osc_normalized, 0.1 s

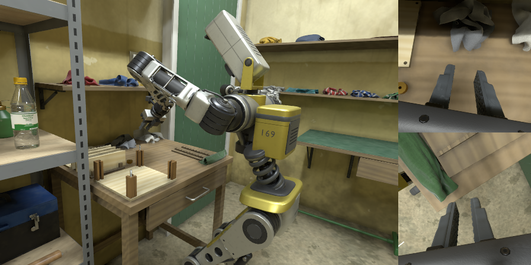R 310 -243 942, 9 9 -99, 94 -34 6, 18. L 579 43 939, 71 -2 -70, -15 -98 -13, 28. Base. Camera -298 791 1182, 57 -79 -22, -80 -59 6

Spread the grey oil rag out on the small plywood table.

[0.000, 0.000, 0.000, 0.000, 0.000, 0.000, 0.67, 0.097, 0.011, -0.011, -0.048, -0.057, 0.055, 0.50, 0.000, 0.000, 0.000]
